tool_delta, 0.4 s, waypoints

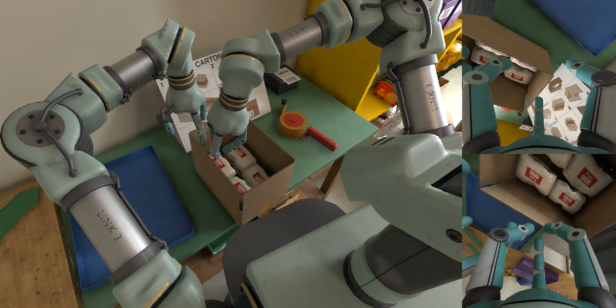R -36 474 403, -22 98 0, 57 13 -81, 20, tips 0 -18 146, 16 9 147, -15 9 147. L -116 479 475, 1 100 0, -100 1 -7, 96, tips 0 56 147, 48 -28 147, -48 -28 147. Base. Camera 733, -1 78 63, 100 2 0

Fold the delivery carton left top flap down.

R507503496500500501500t500500500i500500500m500500500 L499492498499500499501t500501499i500500500m500500500 B494401551
